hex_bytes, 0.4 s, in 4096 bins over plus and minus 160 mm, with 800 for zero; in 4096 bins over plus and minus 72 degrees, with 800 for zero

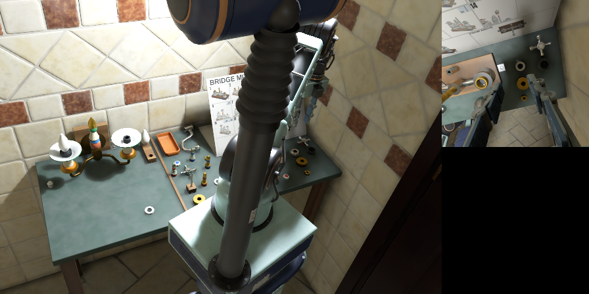R 378 870 1153, -1 100 -1, 91 1 42, 45. Base. Camera 1049, 6 67 74, 100 -9 0

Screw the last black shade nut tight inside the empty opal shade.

72DB87A90800800800ACE800800800
